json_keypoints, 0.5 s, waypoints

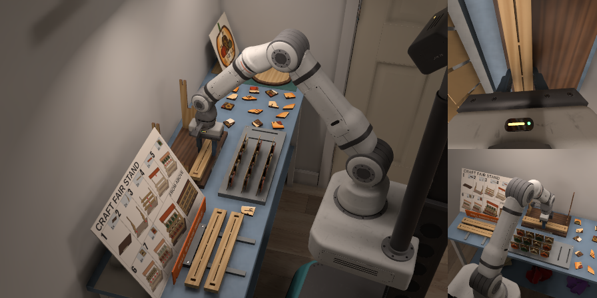R 611 -55 823, 0 -1 -100, 99 13 0, 41. Camera 1 1181 2010, 31 -69 -65, -92 -40 -1
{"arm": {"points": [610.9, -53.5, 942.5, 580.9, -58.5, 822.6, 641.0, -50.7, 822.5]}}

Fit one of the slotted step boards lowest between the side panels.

{"arm": {"points": [596.1, -55.7, 942.3, 584.6, -58.4, 822.4, 605.8, -55.7, 822.2]}}
